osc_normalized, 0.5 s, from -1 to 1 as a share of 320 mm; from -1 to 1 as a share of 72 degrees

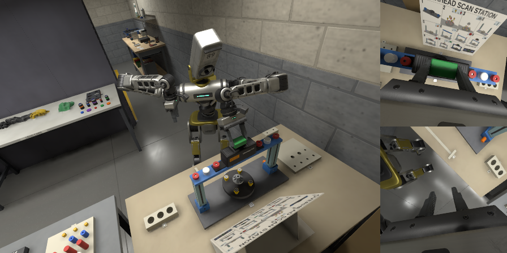R 311 -141 1146, 0 0 -100, 100 -7 0, 39. L 506 168 1135, 43 25 -87, 51 -86 0, 59. Base. Camera 1075 96 1685, -77 -17 -61, -9 98 -16

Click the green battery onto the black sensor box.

[0.000, 0.000, 0.000, 0.000, 0.000, 0.000, 0.29, 0.002, 0.006, -0.028, -0.044, 0.019, 0.002, 0.16, 0.000, 0.000, 0.000]
